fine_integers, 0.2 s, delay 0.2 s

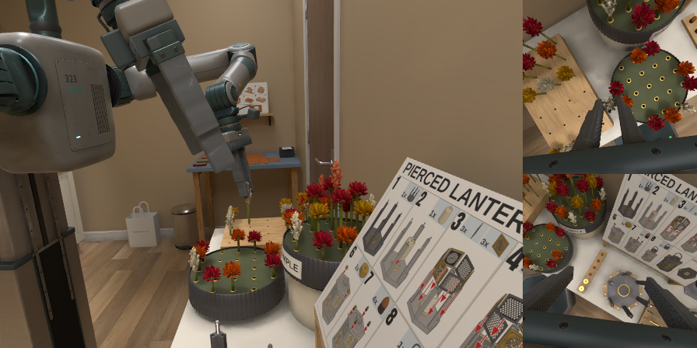R 515 -391 417, 34 16 -93, 43 -90 0, 128. L 502 54 235, 20 -6 -98, -30 -95 0, 24. Base. Camera 613 -780 475, -8 97 -23, 100 7 -5
51469,-39098,41717,-29275,-6667,-5751,12800,50235,5351,23525,30602,-4775,3232,2434,0,0,0

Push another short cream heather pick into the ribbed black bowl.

51478,-39088,41714,-29270,-6673,-5772,12800,51657,-5235,22113,30539,-4784,3260,1660,7,13,2
